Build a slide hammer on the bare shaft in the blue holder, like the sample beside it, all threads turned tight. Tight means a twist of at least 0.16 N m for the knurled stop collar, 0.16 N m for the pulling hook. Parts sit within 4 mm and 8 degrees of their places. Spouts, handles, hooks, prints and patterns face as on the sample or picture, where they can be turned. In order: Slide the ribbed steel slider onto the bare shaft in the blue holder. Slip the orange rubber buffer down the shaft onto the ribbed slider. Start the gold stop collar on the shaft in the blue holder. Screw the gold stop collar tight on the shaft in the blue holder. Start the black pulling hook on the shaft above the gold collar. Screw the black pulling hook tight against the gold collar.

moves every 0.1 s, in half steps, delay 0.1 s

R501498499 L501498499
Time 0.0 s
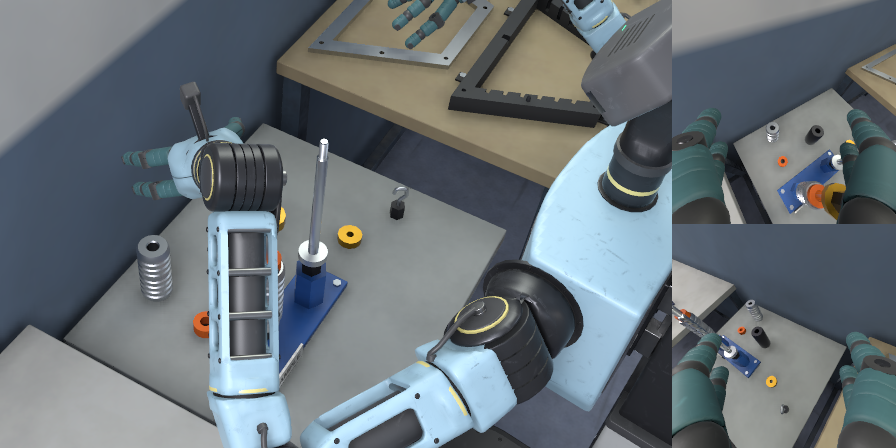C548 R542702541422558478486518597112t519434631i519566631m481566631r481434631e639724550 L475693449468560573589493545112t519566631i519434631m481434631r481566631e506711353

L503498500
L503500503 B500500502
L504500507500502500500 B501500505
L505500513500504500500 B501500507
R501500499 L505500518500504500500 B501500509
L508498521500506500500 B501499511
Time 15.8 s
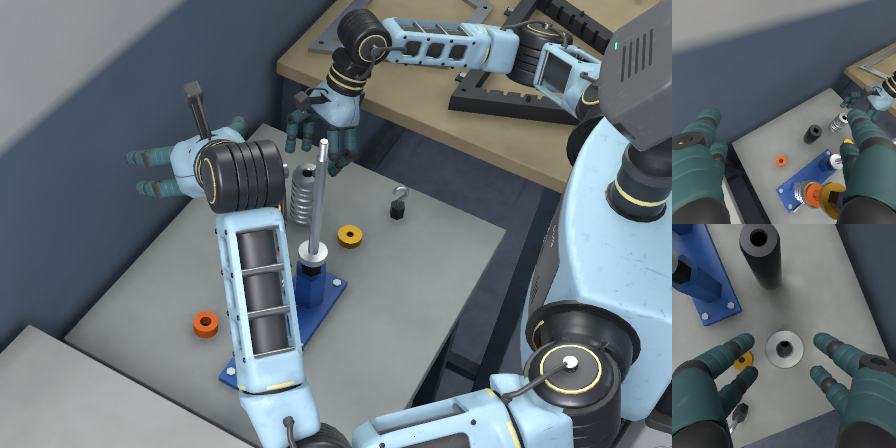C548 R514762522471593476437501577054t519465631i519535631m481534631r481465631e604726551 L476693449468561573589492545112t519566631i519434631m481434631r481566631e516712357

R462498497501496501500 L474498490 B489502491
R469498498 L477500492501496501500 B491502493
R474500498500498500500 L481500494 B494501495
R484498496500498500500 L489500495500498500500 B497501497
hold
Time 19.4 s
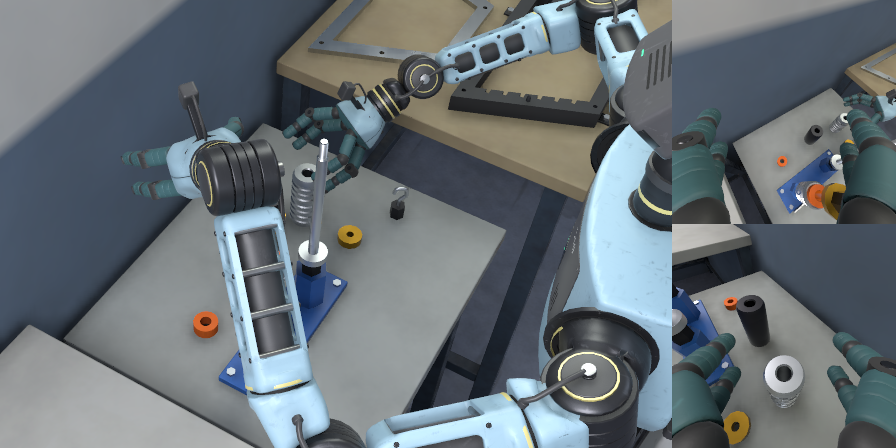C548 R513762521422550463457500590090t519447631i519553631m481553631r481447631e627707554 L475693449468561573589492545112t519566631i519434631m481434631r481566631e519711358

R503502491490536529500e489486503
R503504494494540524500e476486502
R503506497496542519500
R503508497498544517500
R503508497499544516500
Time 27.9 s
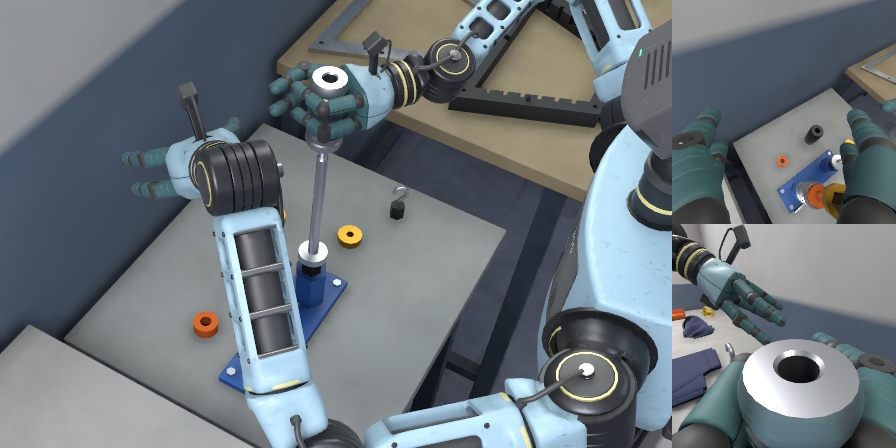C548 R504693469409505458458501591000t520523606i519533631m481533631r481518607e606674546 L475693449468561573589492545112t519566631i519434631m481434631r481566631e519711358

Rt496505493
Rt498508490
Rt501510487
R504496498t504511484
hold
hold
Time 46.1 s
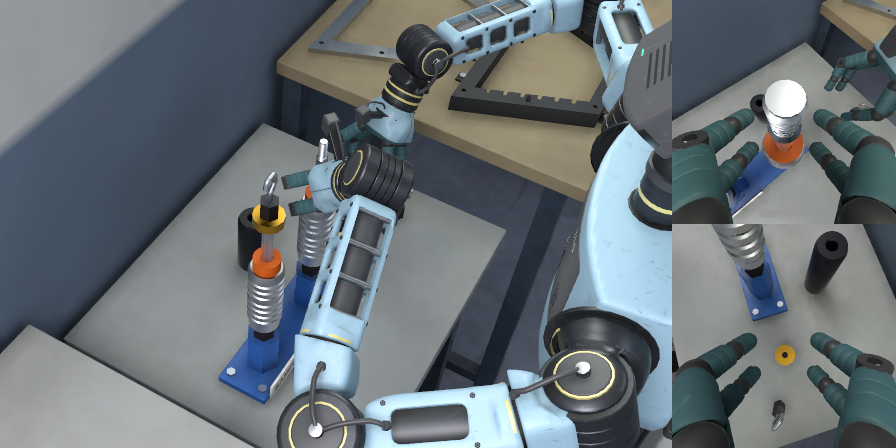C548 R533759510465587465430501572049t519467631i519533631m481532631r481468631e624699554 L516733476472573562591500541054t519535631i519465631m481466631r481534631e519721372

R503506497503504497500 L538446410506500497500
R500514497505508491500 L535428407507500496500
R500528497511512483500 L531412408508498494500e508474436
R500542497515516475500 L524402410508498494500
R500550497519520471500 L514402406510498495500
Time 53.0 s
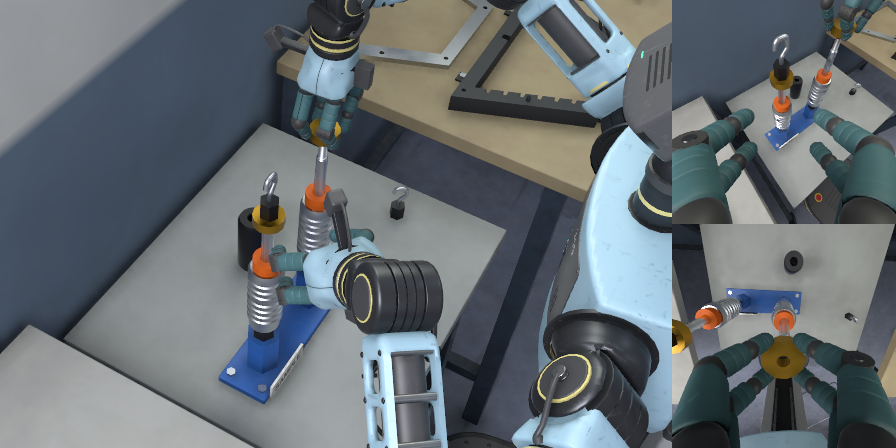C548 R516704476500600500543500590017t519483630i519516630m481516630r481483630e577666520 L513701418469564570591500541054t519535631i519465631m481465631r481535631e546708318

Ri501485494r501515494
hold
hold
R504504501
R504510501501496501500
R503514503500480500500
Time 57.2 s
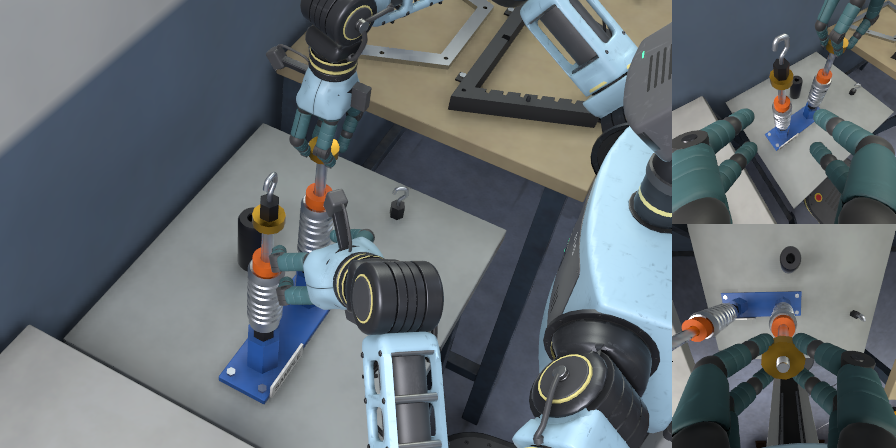C548 R516712476500600500557500582017t519483630i519516630m481516630r481483630e578665521 L513701418469564570591500541054t519535631i519465631m481465631r481535631e546708318

R504500501499638501500i501485494m501486494r501515494
R503502503499638501500i501486494m501486494r501515494
R501500501500638500500
R504500501500638500500i501486494m501486494r501515494e509472478
R503500500500638500500
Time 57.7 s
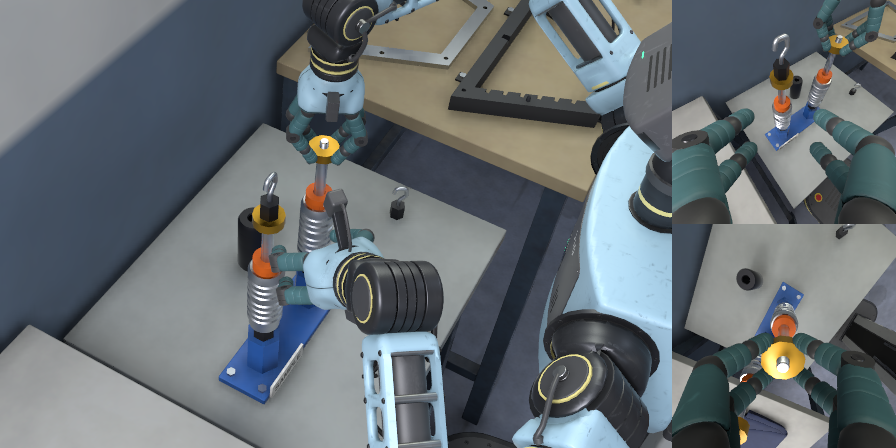C548 R516712476500600500600500493017t519483630i519516630m481516630r481483630e580660519 L513701418469564570591500541054t519535631i519465631m481465631r481535631e545708318

R503500503499638501500t499509497i501486494m501486494r501515494
R503500503500638503500i501486494m501486494r501515494
R503500503500638500500i501486494m501486494r501515494e512472473
R503500500500638500500i501485494m501486494r501515494
R501500501499638501500i501485494m501485494r501515494
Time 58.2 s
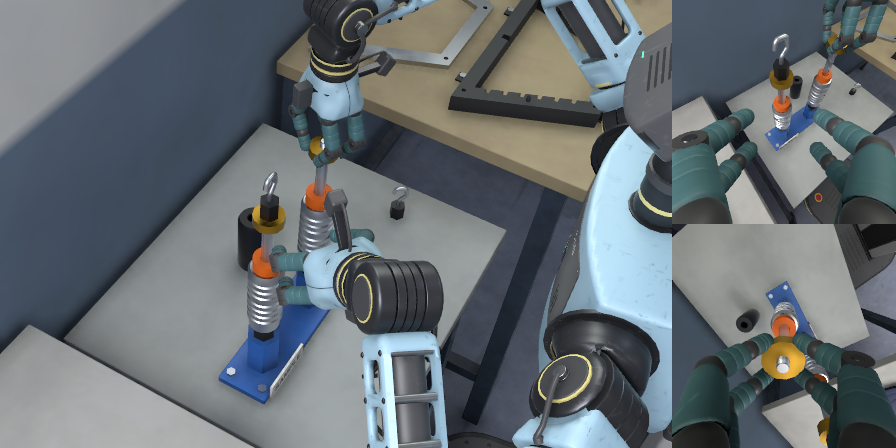C548 R516712476500600500545500411017t519483630i519516630m481516630r481483630e583654514 L513701418469564570591500541054t519535631i519465631m481465631r481535631e546708318

R501500501500638503500
R503500503499632501500
R503500503500592500500
R503500503500548500500
hold
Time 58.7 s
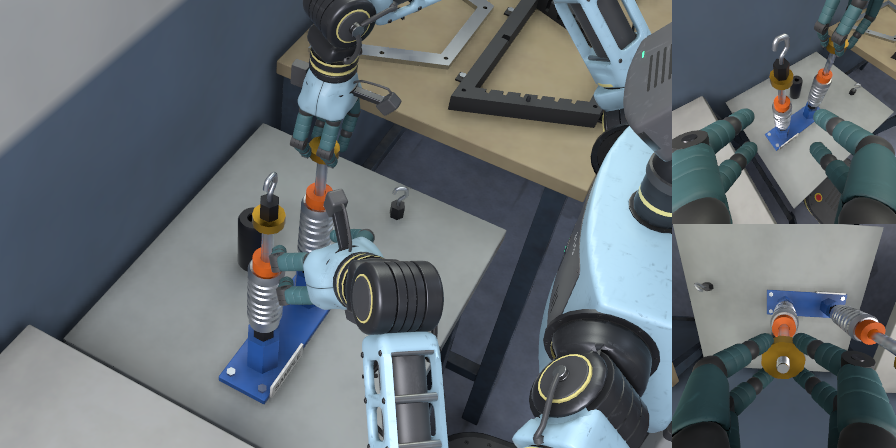C548 R516712476500600500453500412017t519483630i519516630m481516630r481483630e586649508 L513701418469564570591500541054t519535631i519465631m481465631r481535631e546708318

hold
hold
hold
R504500501500496500500t500505498i501492497m501492497r501508497
R504500501500492500500t500499500i500499500m500501500r500501500
R504500501500490500500t500498500i500502500m500502500r500498500
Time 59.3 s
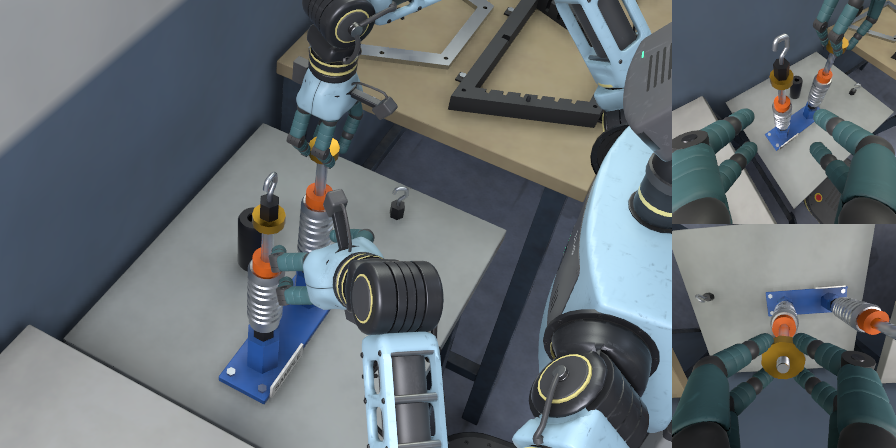C548 R516712476500600500447500415017t519483630i519516630m481516630r481483630e586648508 L513701418469564570591500541054t519535631i519465631m481465631r481535631e546708318

R501500501500490500500t500496500i500504500m500504500r500496500
R501500501500488500500t500494500i500507500m500506500r500494500
R501500501500482500500t500494501i500508501m500507501r500493501
R504500501500450500500m500507501r500496501
R504500501500412500500i500503501m500503501e494514519
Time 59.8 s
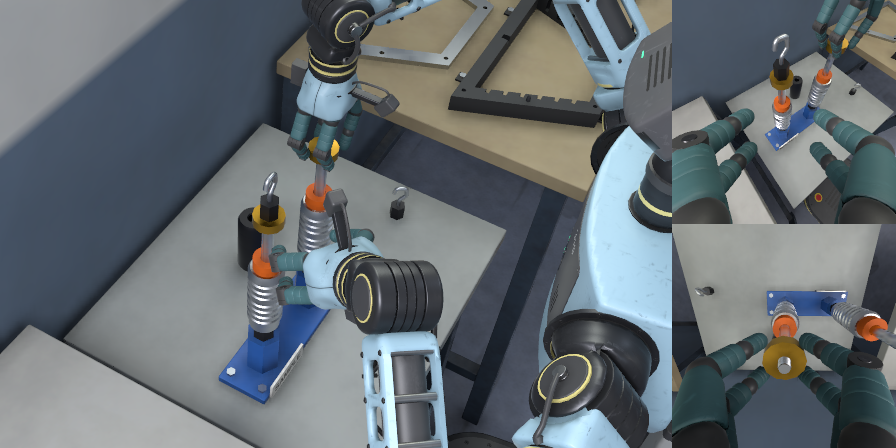C548 R516712476500600500455501411030t519477630i519523631m481523630r481477630e585649508 L513701418469564570591500541054t519535631i519465631m481465631r481535631e546708318

R504500501500386500500
R503498503500374500500
R503500503500372500500
R501500501500370500500
R503500500500370500500
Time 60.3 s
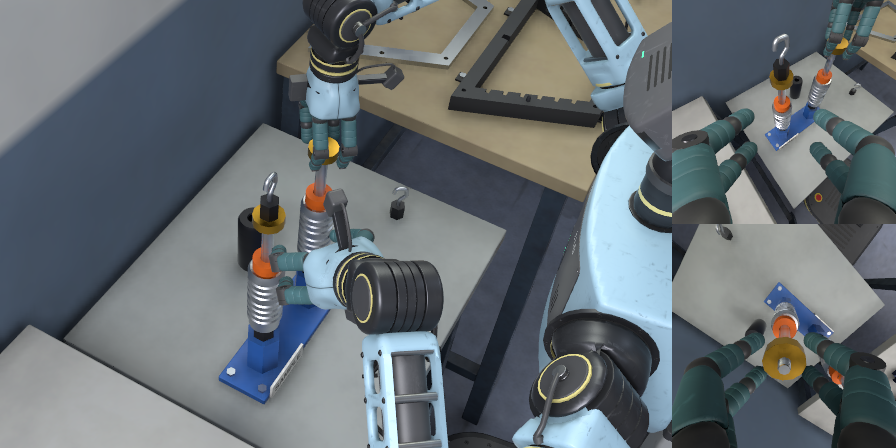C548 R516712476500600500532500405035t519475631i519526631m481526631r481475631e583653513 L513701418469564570591500541054t519535631i519465631m481465631r481535631e546708318

R503498500501370499500e488524516
R503498503501372499500
R503498503501372499500
R503500503500370500500
R503500503500370500500
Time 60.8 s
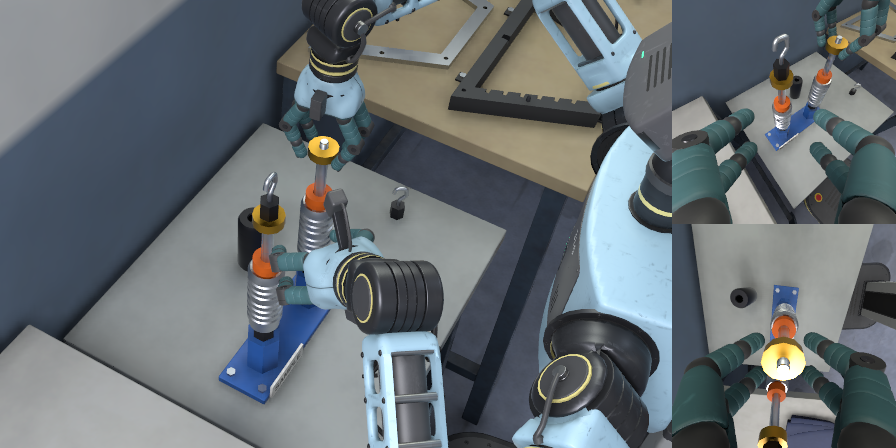C548 R516712476500600500596500472035t519475631i519526631m481526631r481475631e581659518 L513701418469564570591500541054t519535631i519465631m481465631r481535631e546708318

R501500501500370500500e489522512
R503500500500370500500
R503500500500370500500
R503500503501372499500
R503498503501372499500
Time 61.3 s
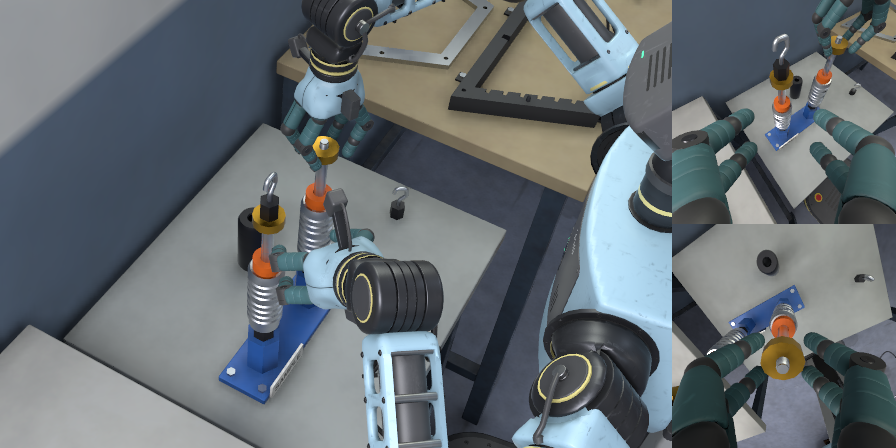C548 R516712476500600500577500564035t519475631i519526631m481526631r481475631e579664521 L513701418469564570591500541054t519535631i519465631m481465631r481535631e546708318

R501498501501370499500e490520505
R501500501500370500500
R503500500500370500500
R503500500500370500500
R503498500501370499500e490516502
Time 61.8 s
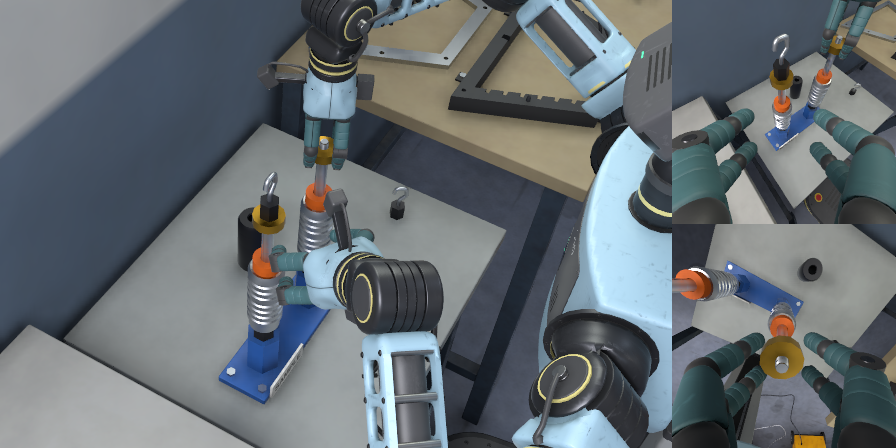C548 R516712476500600500491500600035t519475631i519526631m481526631r481475631e576669523 L513701418469564570591500541054t519535631i519465631m481465631r481535631e546708318

R503500500501372499500
R503500500501372499500
R503500500500370497500
R501498501499370499500
R501500501500370500500e493516502
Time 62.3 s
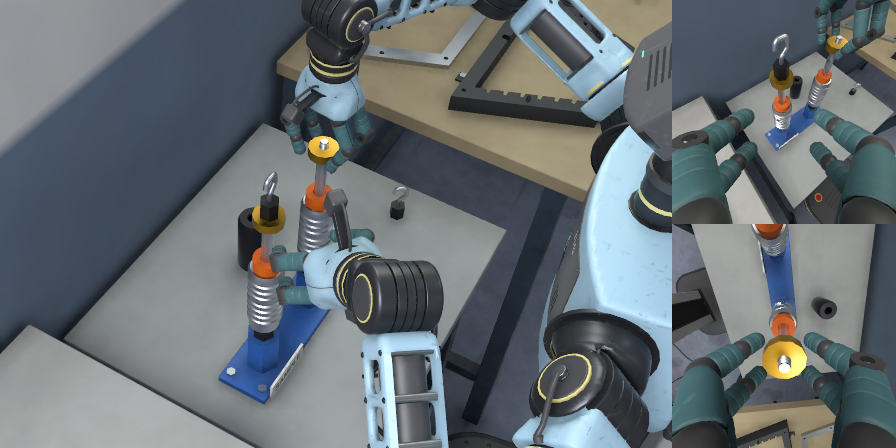C548 R516712476500600501413500549035t519475631i519526631m481526631r481475631e574673523 L513701418469564570591500541054t519535631i519465631m481465631r481535631e546708318

R503500503500378500500
R504500501500414500500
R504500501501454499500
hold
hold
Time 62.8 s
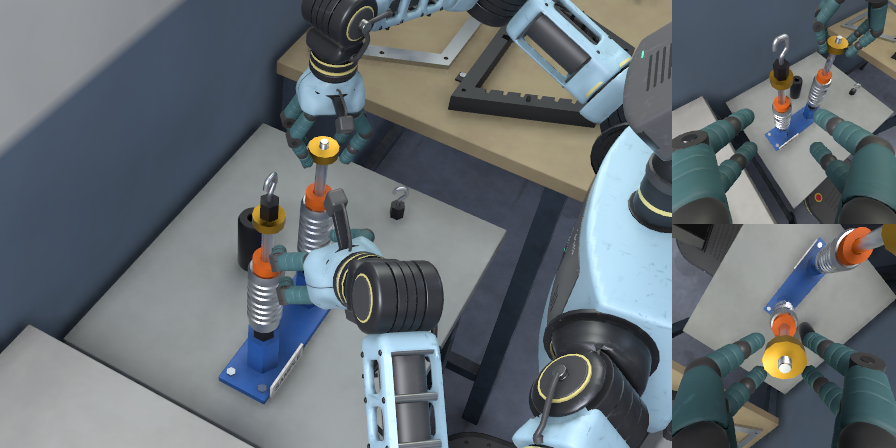C548 R516713476500600500403500476035t519475631i519526631m481526631r481475631e573676524 L513701418469564570591500541054t519535631i519465631m481465631r481535631e546708318

R503498500
hold
R503498500499504501500t500505500i500494500m500495500r500505500
R501500501499506501500
R501500501500510500500t500505500i500494500m500495500r500505500
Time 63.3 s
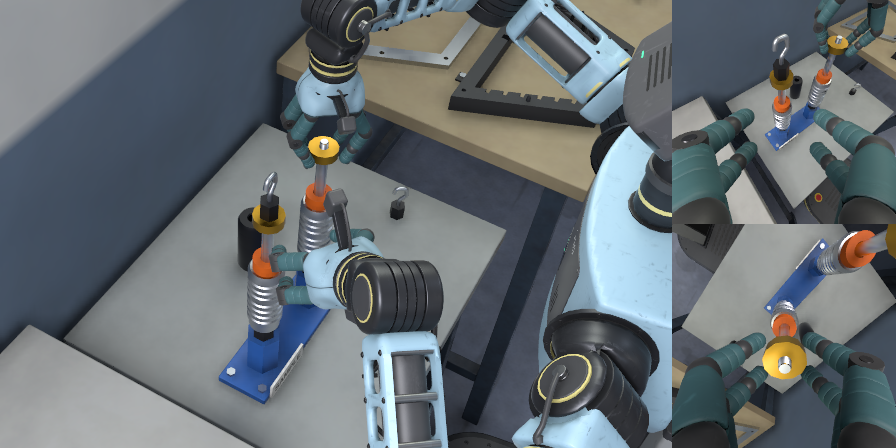C548 R516712476500600501403500475030t519477631i519524632m481524631r481477631e573675524 L513701418469564570591500541054t519535631i519465631m481465631r481535631e546708318

R503500503500510500500t500501500i500498499m500499500r500501500
R504498501500512500500t500506498i500489496m500490497r500510497
R504498501500512500500t500511496i500482493m500482494r500517494
R504498501500534500500t500507498i500488497m500489497r500511497
R504498501499574501500t500507498i500488496m500490497r500510497
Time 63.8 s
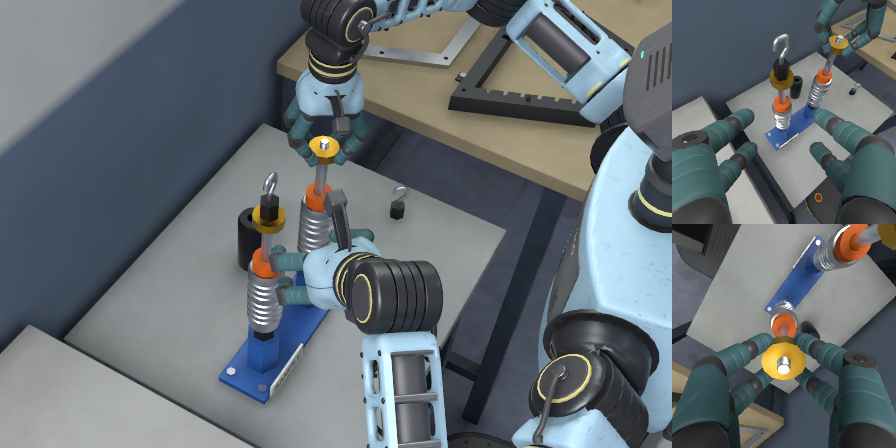C548 R516713476500600501401500484018t519483630i519517630m481517630r481483630e573675524 L513701418469564570591500541054t519535631i519465631m481465631r481535631e546708318

R503498500499610501500i500488496m500489496r500511496e506484497
R504498501499628501500t499508498i500486495r500512496
R501498501499634501500m500488495r500512495
R503498503499636501500t500508497
R503498503499638501500t500507497i500487495m500489496r500511496e508478494
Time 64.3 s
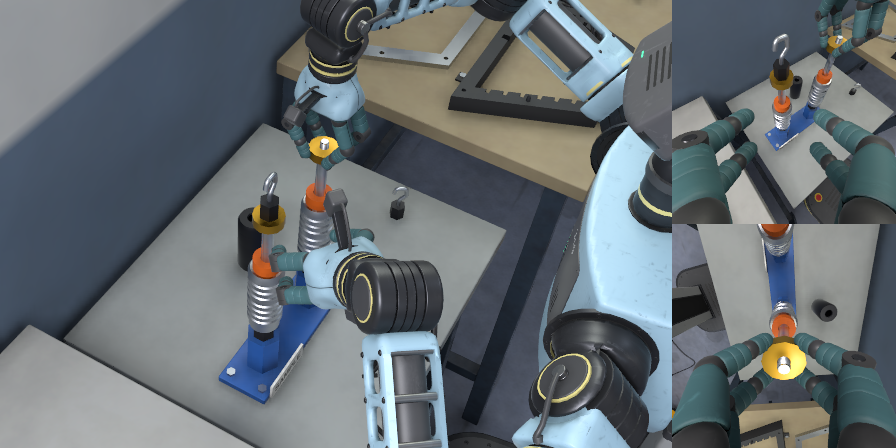C548 R516713476500600500421500562018t519483630i519517630m481517630r481483630e575673523 L513701418469564570591500541054t519535631i519465631m481465631r481535631e546708318

R504498501500638500500t500506498i500489496m500491497r500509497
R504498501500638500500i500490496
R504498501499636501500i500489496
R503498503499636501500e510478493
R503498503499636501500
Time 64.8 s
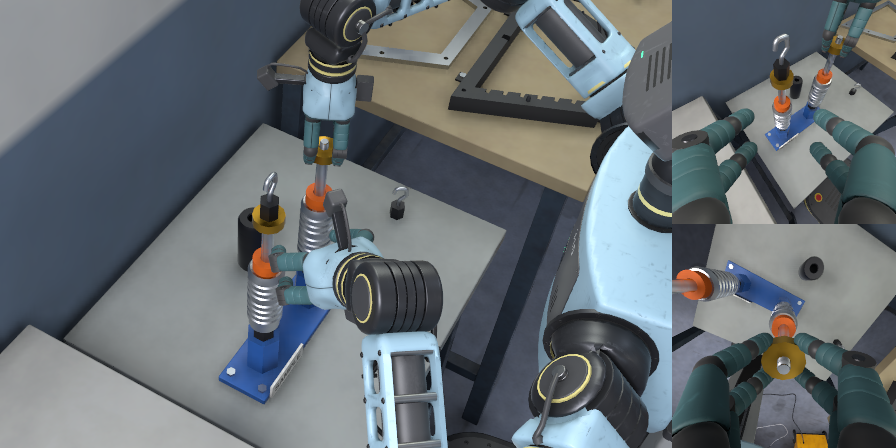C548 R516713476500600499512500599018t519483630i519517630m481517630r481483630e576668522 L513701418469564570591500541054t519535631i519465631m481465631r481535631e546708318

R503498503500638500500
R503498500500638500500
R503498500500638500500e509474487
R503498503500638503500t499505498i500490496m500492497r500509497
R503498503501636501500
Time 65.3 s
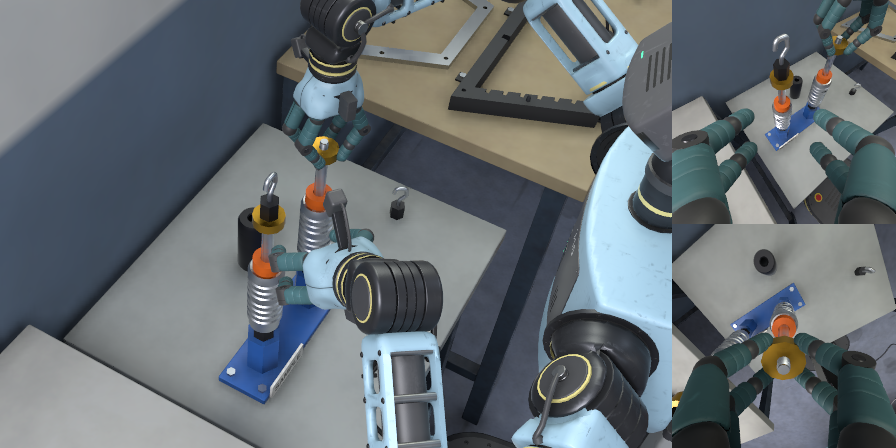C548 R516713476500600499591500541018t519483630i519517630m481517630r481483630e579664521 L513701418469564570591500541054t519535631i519465631m481465631r481535631e545708318

R504498501499636501500
R503498503499636501500t500507498i500489496m500491497e512474481
R503498503499638501500t500508498i500488496m500489496r500511496
R503498503500638500500t500508497i500487495r500512495
R504498501500638500500
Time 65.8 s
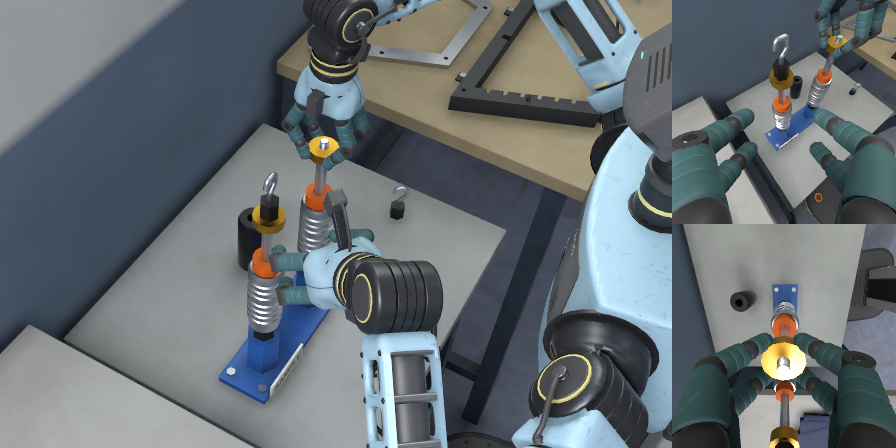C548 R516713476499600499583501444018t519483630i519517630m481517630r481483630e582658518 L513701418469564570591500541054t519535631i519465631m481465631r481535631e545708318

R504498501500636500500t500507498i500488496m500490497r500510497
R503498503499636501500e512470470
R503498503499638501500
R503498503500638500500
R504498501500638500500t500505498i500490496m500492497r500508497
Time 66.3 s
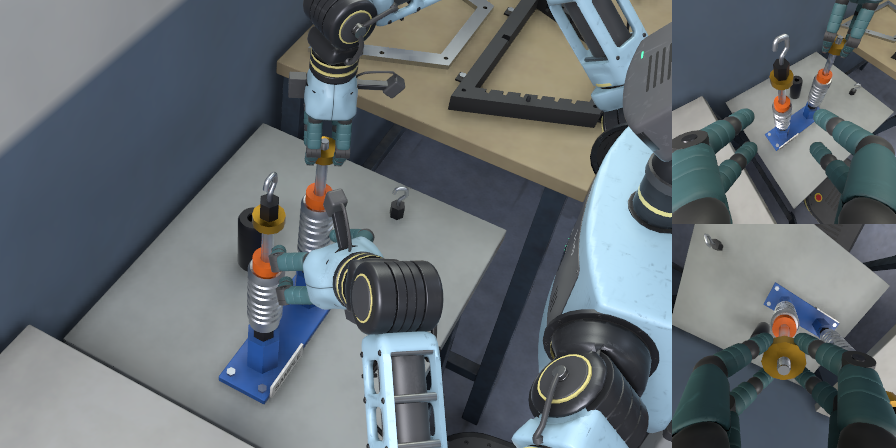C548 R516713476499600500495500400018t519483630i519517630m481517630r481483630e584652512 L513701418469564570591500541054t519535631i519465631m481465631r481535631e545708318

R503498503500636500500t500504499i500491497m500493498
R503498503499612501500i500492497m500494498r500506498
R503498503499568501500t499504499
R503498503500530500500i500493498
Rt499503499m500495498r500505498
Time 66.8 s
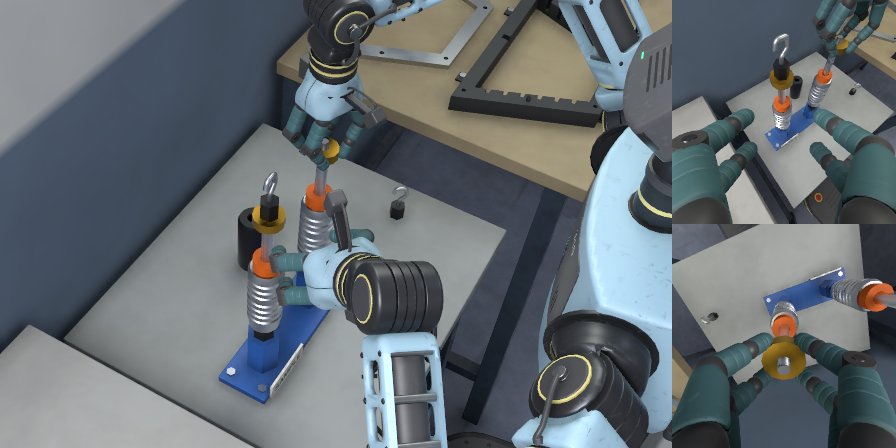C548 R516713476500600500425500434019t519483630i519517631m481517630r481483630e586647506 L513701418469564570591500541054t519535631i519465631m481465631r481535631e545708318

Rt500503499
hold
Rt500503499i500495498m500496499r500504499
R504498501500496503500t500501500i500498500m500499500r500501500
R504498501501492501500t500499500i500501500m500501500r500499500
R504498501500490500500t500497500i500503500m500503500r500497500
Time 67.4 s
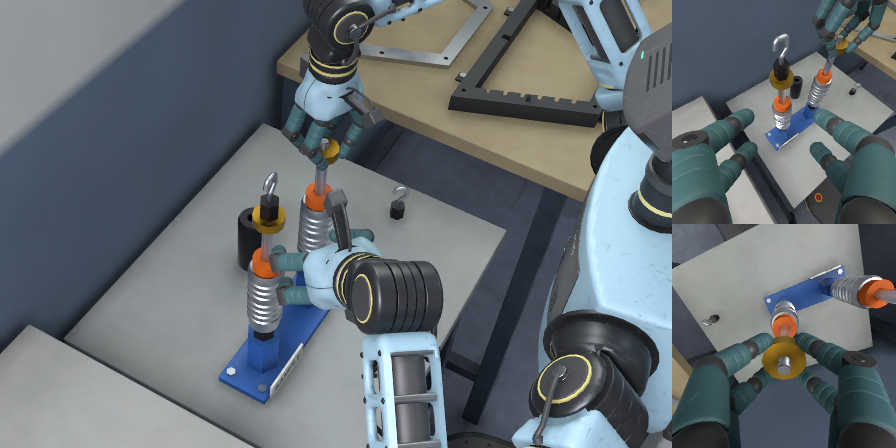C548 R516713476499600501425500434020t519482631i519518631m481518631r481482631e587647506 L513701418469564570591500541054t519535631i519465631m481465631r481535631e545708318

R504500501500488500500t500495500i500505500m500505500r500495500
R501500501500488500500t500493500i500506500m500507500r500493500
R501500501500482500500t500495500i500506500m500506500
R503498500500448500500i500503500m500503500
R503498500500408500500
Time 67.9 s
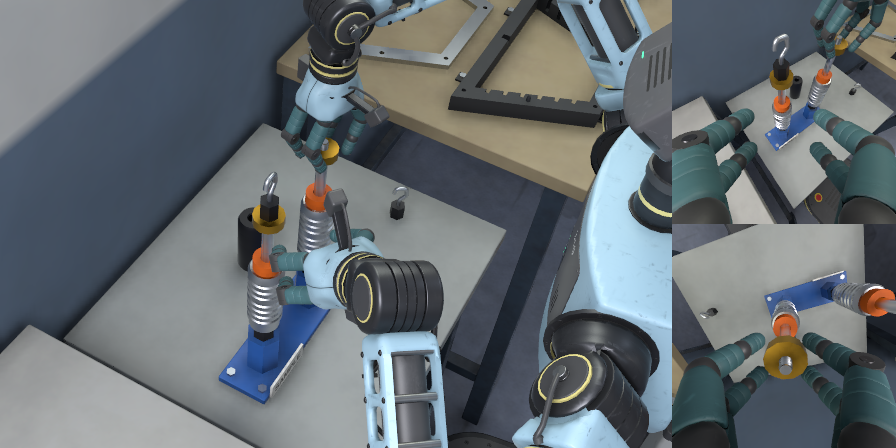C548 R516713476500600501433500426035t519475631i519525631m481526631r481475631e586648506 L513701418469564570591500541054t519535631i519465631m481465631r481535631e545708318

R504500501500380500500
R503500503500368500500e487524529
R503500503500366500500
R501498501501364499500
R503498500501364499500
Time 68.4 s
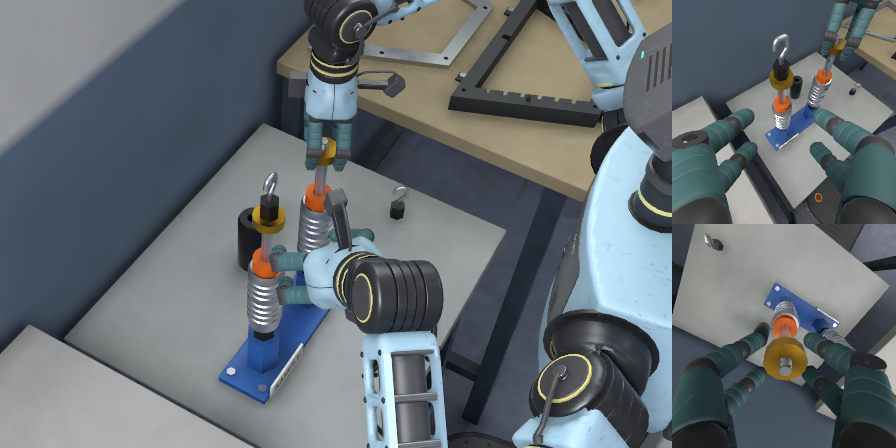C548 R516713476499600500516500401035t519475631i519526631m481526631r481475631e584652512 L513701418469564570591500541054t519535631i519465631m481465631r481535631e545708318

R503500500501364499500
R503500500500364500500
R501500501500364500500e488526519
R501500501500364500500
R503500500500364500500
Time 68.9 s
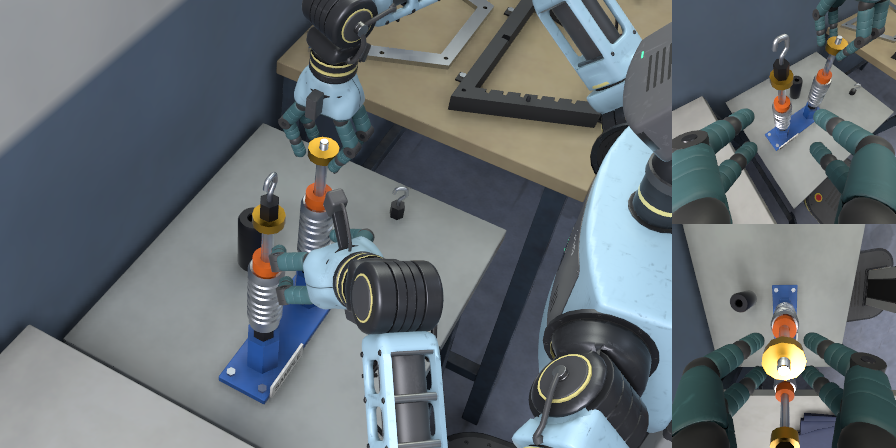C548 R516713476499600500592500462035t519475631i519526631m481526631r481475631e581658518 L513701418469564570591500541054t519535631i519465631m481465631r481535631e545708318

R503500500500364500500
R504500501500364500500
R503498503500364500500e489522509
R501498501500364500500
R501498501501364501500
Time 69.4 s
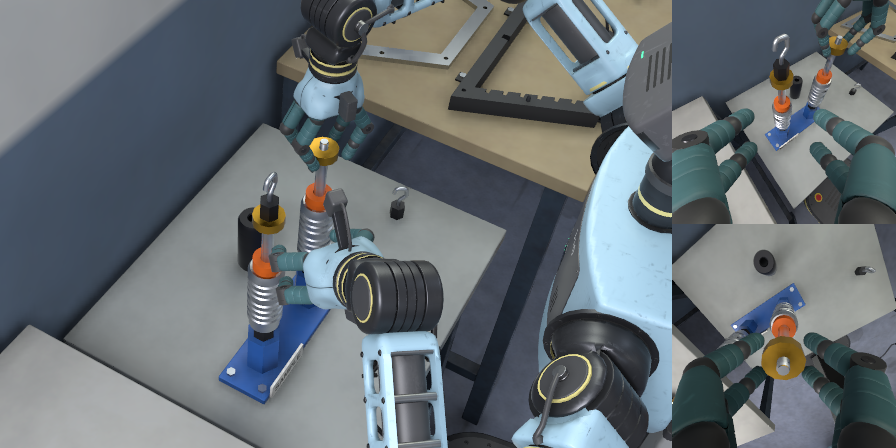C548 R516713476500600499581501558035t519475631i519526631m481526631r481475631e579664521 L513701418469564570591500541054t519535631i519465631m481465631r481535631e545708318

R503500500501364501500
R504500501501364499500
R503500500501364499500e489520503
R501500501501364499500
R503498500500364500500
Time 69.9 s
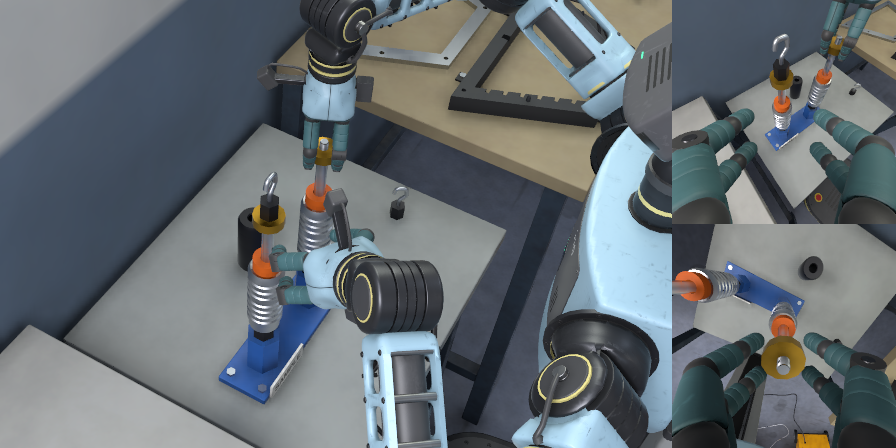C548 R516713476500600500493500600035t519475631i519526631m481526631r481475631e576669522 L513701418469564570591500541054t519535631i519465631m481465631r481535631e545708318

R503498500500366500500
R501498501500366500500
R503500503500364500500e492516503
R501500501500364500500
R503500500501364499500
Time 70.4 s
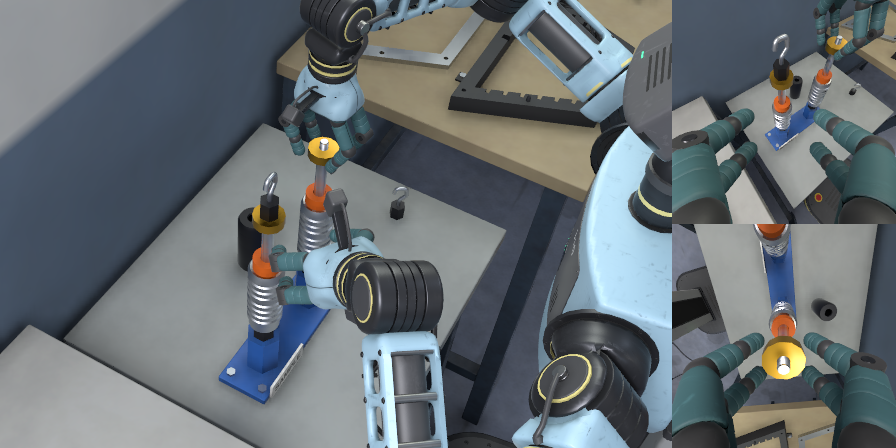C548 R516713476500600500412500547035t519475631i519526631m481526631r481475631e574673523 L513701418469564570591500541054t519535631i519465631m481465631r481535631e545708318

R503498500501372499500
R503498500501408499500
R504500501500452500500
R503500503
hold
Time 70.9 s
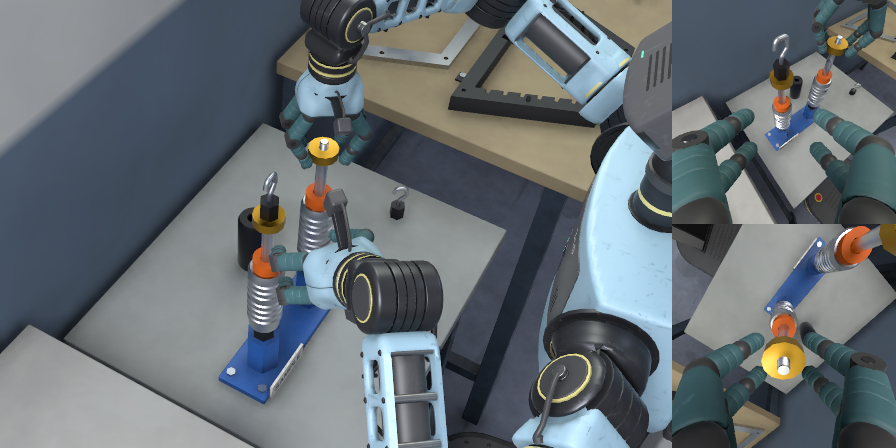C548 R516713476500600501402500479035t519475631i519526631m481526631r481475631e573676524 L513701418469564570591500541054t519535631i519465631m481465631r481535631e546708318

hold
hold
R503498500500504500500t500504500i500495500m500496500r500504500
R503498500500508500500
R503498500500510500500t500504500i500495500m500496500r500504500
R503500500500512500500t500504500i500495500m500496500r500504500
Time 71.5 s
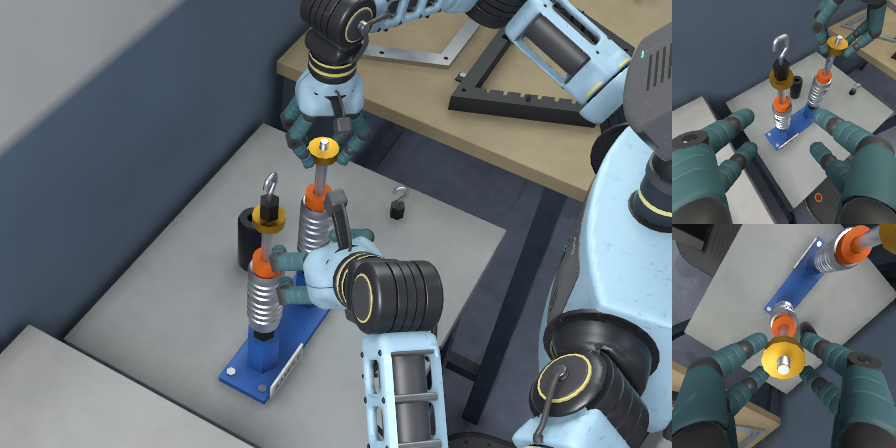C548 R516713476500600501402500481028t519478631i519522631m481523631r481478631e573676524 L513701418469564570591500541054t519535631i519465631m481465631r481535631e546708318

R504500501500512500500t500504500m500496500r500504500
R503500503500518500500i500494498m500495499r500505499
R503500503499552501500t500510496i500483493m500483494r500516494e504488498
R501500501499592501500t500517493i500473487m500474488r500526488
R503498500499622501500t500514494i500477489m500478490r500522490
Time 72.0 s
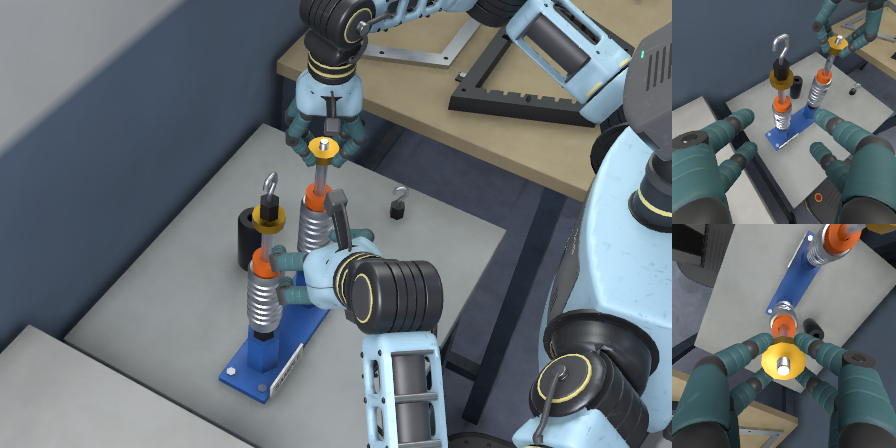C548 R516713476500600500400500502017t519483630i519516630m481517630r481483630e573675524 L513701418469564570591500541054t519535631i519465631m481465631r481535631e546708318

R504496501499632501500t499511496i500481492m500483493r500519492
R504498501500636500500t499509497i500483493m500485494r500517493
R504498501500636500500t499507497i500485494m500487495r500515494e508478494
R503498500500638503500i500486494m500488495r500514494
R503498500500638503500t499506498i500487495m500489496r500513495
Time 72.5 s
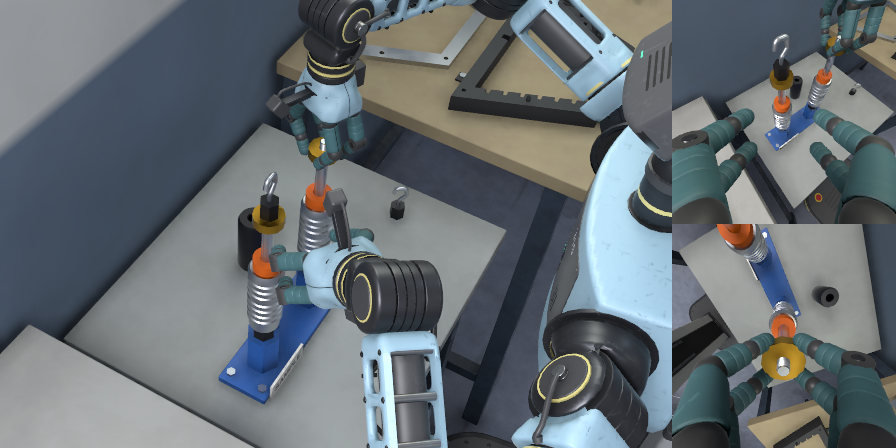C548 R516713476501600500447500585016t519484630i519516630m481516630r481483630e575672523 L513701418469564570591500541054t519535631i519465631m481465631r481535631e546708318

R503498500499638501500
R504498501499636501500m500488495
R503498503499636501500e510478493
R503498500499636501500
R503498500500638500500
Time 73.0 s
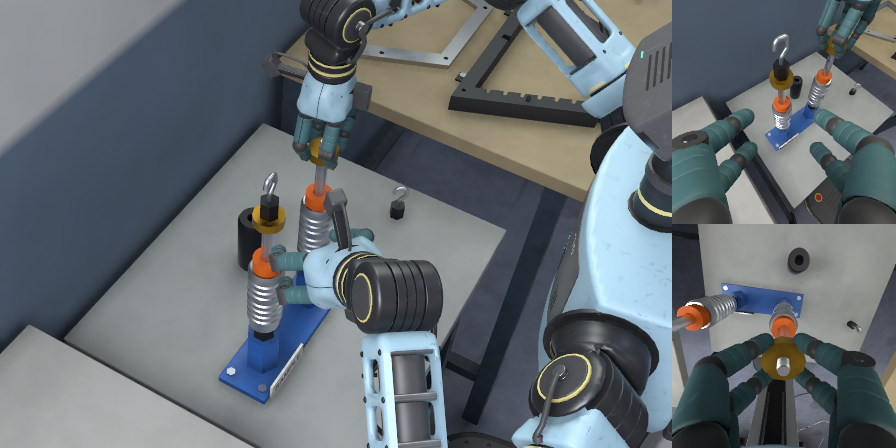C548 R516713476500600499544500590016t519483630i519516630m481516630r481483630e577667522 L513701418469564570591500541054t519535631i519465631m481465631r481535631e546708318

R503498500500638500500
R501498501500638500500e509474487
R501498501500636503500
R503498503501636501500
R504498501500636500500
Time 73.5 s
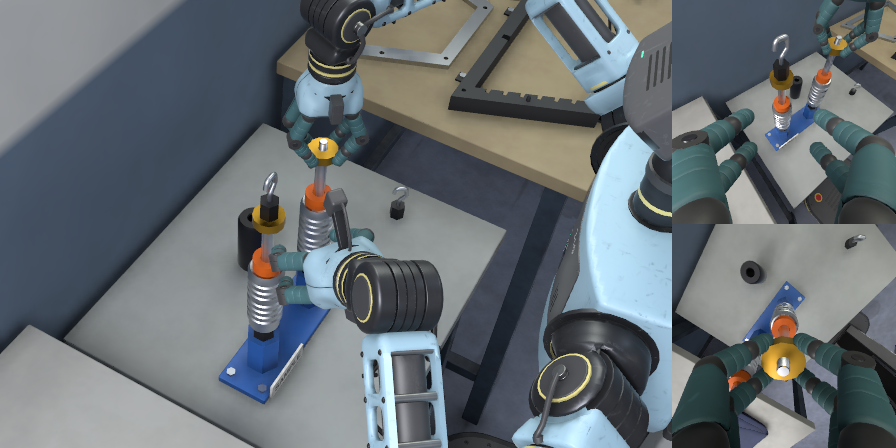C548 R516713476500600499600500509017t519483630i519516630m481517630r481483630e579662520 L513701418469564570591500541054t519535631i519465631m481465631r481535631e546708318

R503498500499638501500e512472481
R501498501499638501500
R501496501500638500500
R504498501500636500500
R503498500500636500500
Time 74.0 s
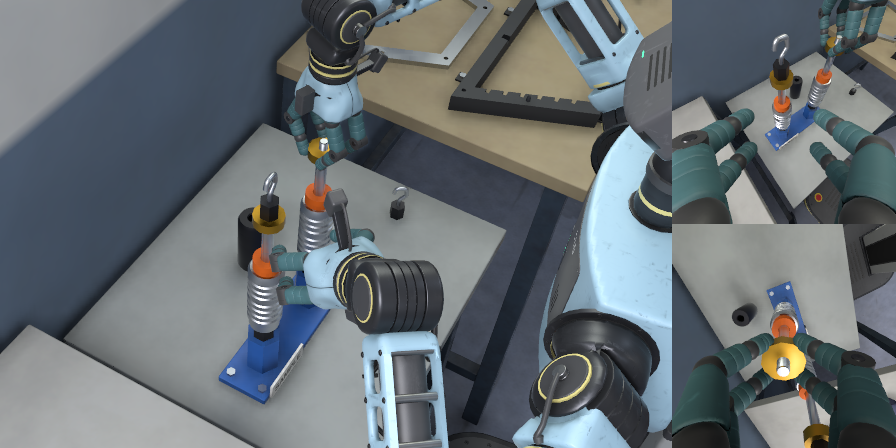C548 R516713476500600500559500419017t519483630i519516630m481517630r481483630e582656516 L513701418469564570591500541054t519535631i519465631m481465631r481535631e546708318

R504498501499636501500e515470470
R503498503500636503500
R503498503500638500500
R503498503500638500500
R501496501500630500500
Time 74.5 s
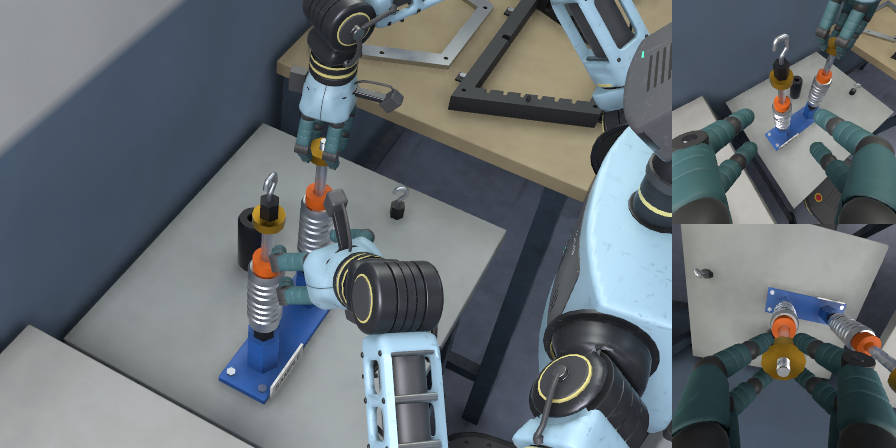C548 R516713476500600500462500407017t519483630i519516630m481517630r481483630e585650510 L513701418469564570591500541054t519535631i519465631m481465631r481535631e546708318

R503496503500592500500
hold
hold
hold
hold
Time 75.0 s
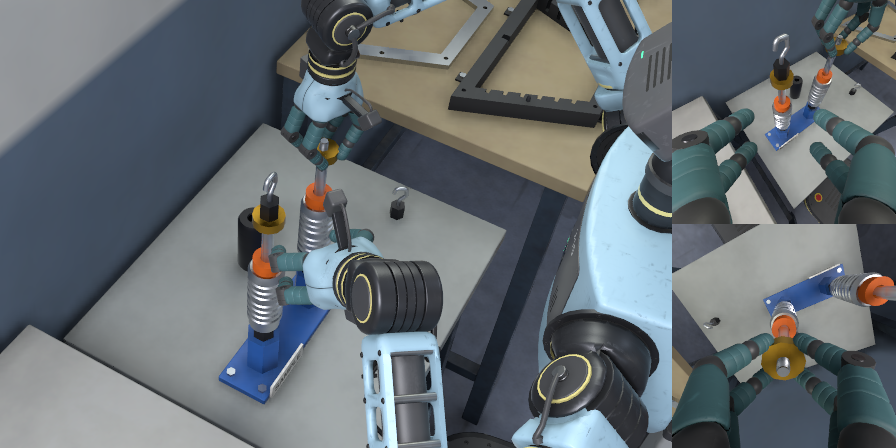C548 R516713476500600500422500437017t519483630i519516630m481517630r481483630e586647506 L513701418469564570591500541054t519535631i519465631m481465631r481535631e545708318

R504498501501500501500
hold
R504496501500498500500t500504499i500494498m500494498r500507498
R504496501500494500500t500499500i500501500m500499500r500499500
R503498503500492500500t500498500i500502500m500502500r500498500
R503498503500490500500t500496500i500504500m500504500r500496500
